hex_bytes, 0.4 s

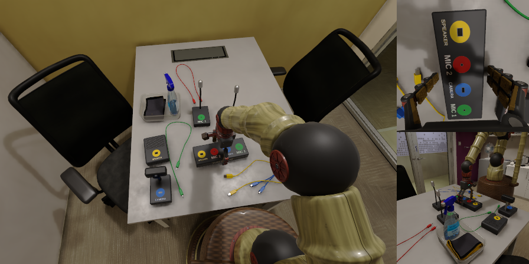R 108 825 401, 0 100 0, -21 0 98, 118. Base. Head 3 58. Camera 855, 0 85 53, 100 0 0

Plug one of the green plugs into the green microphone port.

7FE7FD6D98008008001BC800800800800800
